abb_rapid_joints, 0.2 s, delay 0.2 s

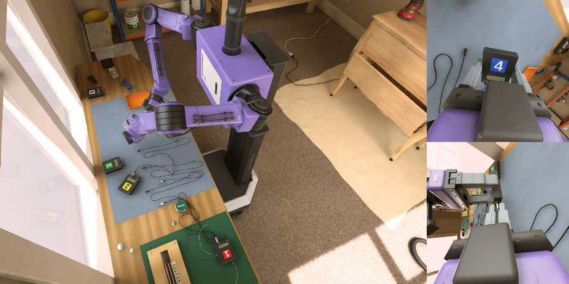R joints 89 62 37 128 -63 41 -16, 424 -127 866, 67 61 -42, 17 -69 -71, 9. L joints 108 0 39 90 -45 -15 74, 486 -84 856, 12 -49 -87, 22 -84 50, 64. Torso joints 792. Base. Camera 445 710 1860, -25 -51 -82, -92 38 5
T_ROB_R: MoveAbsJ [89.3,61.7,36.8,127.6,-62.6,41.3,-15.8], vmax, fine, tool0;
T_ROB_R: g_MoveTo 8.7;
T_ROB_L: MoveAbsJ [108.0,0.1,39.0,90.3,-44.8,-14.6,74.5], vmax, fine, tool0;
T_ROB_L: g_MoveTo 64.3;
Set_torso [792.1];
Set_base [0.0,0.0,0.0];

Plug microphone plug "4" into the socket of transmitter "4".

T_ROB_R: MoveAbsJ [89.6,60.6,37.4,126.5,-61.7,40.9,-15.1], vmax, fine, tool0;
T_ROB_R: g_MoveTo 0.3;
T_ROB_L: g_MoveTo 54.3;
